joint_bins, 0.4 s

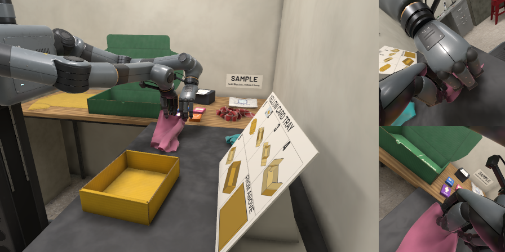R joints 79 5 -73 65 88 -50 -18, 531 255 83, -1 -1 -100, 4 100 -1, 0, tips 17 39 122, 24 56 124, 6 56 125, -13 52 121. L joints 45 49 -30 75 96 -87 -69, 611 256 85, 0 0 -100, 2 100 0, 0, tips 18 -40 122, 24 -54 125, 6 -53 123, -13 -50 121. Torso joints 633. Base. Camera 803 -809 444, -15 92 -35, 99 16 1

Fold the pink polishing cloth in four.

127 115 128 111 128 131 121 0 128 128 128 128 128 128 128 128 128 128 128 128 126 127 128 119 127 129 119 0 128 128 128 128 128 128 128 128 128 128 128 128 128 128 128 128
